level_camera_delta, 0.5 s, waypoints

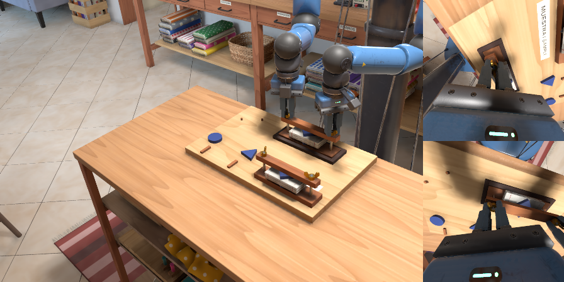R 167 720 1154, 0 100 0, 94 0 -34, 15. L 278 721 1039, 0 100 0, -99 0 -17, 15. Base. Camera 837, -6 57 82, 99 10 0

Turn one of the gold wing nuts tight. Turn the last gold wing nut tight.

R500500500500574500530 L500500500500573500530 B500500500
